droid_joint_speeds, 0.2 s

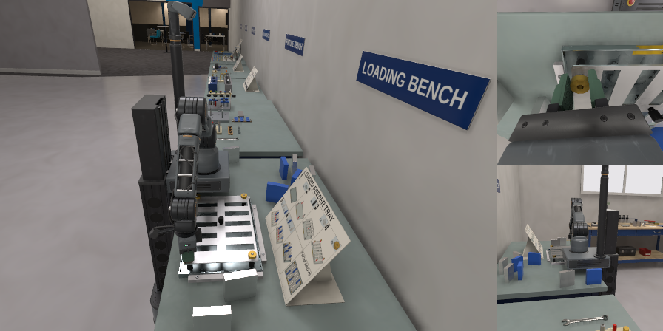R joints 93 46 93 -1 42 -104, 30 -498 78, -1 0 -100, -19 98 0, 27. Torso joints 589. Base. Camera 147 -1170 779, 10 88 -47, 100 -8 4

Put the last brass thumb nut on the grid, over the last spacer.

[-0.02, -0.02, 0.05, 0.00, -0.02, 0.02, 1.00, 0.000, 0.000, 0.000, 0.00]
